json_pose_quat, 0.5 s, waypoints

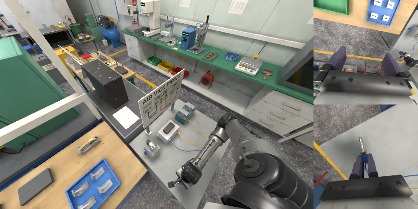R 144 -203 928, 3 15 -99, 97 -23 0, 13. L 403 331 1397, 0 0 -100, 0 -100 0, 94. Base. Camera 213 -56 1717, 44 -47 -77, -73 -69 0
{"right": {"position": [0.144, -0.203, 0.928], "rotation": [0.050, -0.781, -0.620, -0.061], "gripper": 0.013}, "left": {"position": [0.403, 0.331, 1.397], "rotation": [0.000, -1.000, 0.000, 0.000], "gripper": 0.094}, "base": [0.000, 0.000, 0.000]}

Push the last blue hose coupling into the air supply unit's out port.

{"right": {"position": [0.206, -0.203, 0.941], "rotation": [0.026, -0.932, -0.354, -0.073], "gripper": 0.000}, "left": {"position": [0.404, 0.331, 1.397]}}
